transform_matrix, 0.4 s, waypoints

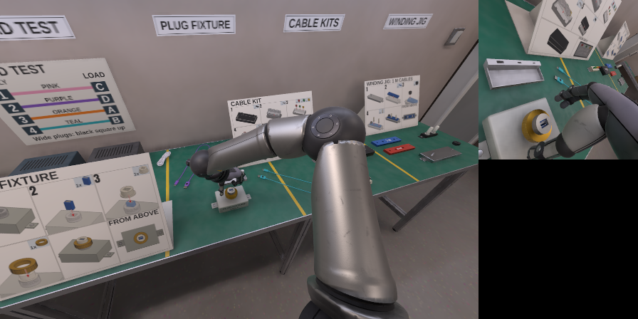R 506 -214 886, 1 0 -100, 26 -96 0, 70, tips 12 -2 104, 20 81 106, 5 80 105, -8 34 55. Base. Camera 126 -42 1358, 67 -37 -64, -48 -88 0
matrix: 0.964 0.265 0.012 0.506 0.265 -0.964 -0.001 -0.214 0.011 0.004 -1.000 0.886; gripper: 0.070; thumb: 0.012 -0.002 0.104; index: 0.020 0.081 0.106; middle: 0.005 0.080 0.105; ring: -0.008 0.034 0.055
base: 0.000 0.000 0.000

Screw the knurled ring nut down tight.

matrix: 0.869 0.404 0.286 0.487 0.435 -0.899 -0.052 -0.212 0.236 0.169 -0.957 0.939; thumb: 0.012 -0.002 0.105; index: 0.020 0.081 0.105; ring: -0.009 0.034 0.055
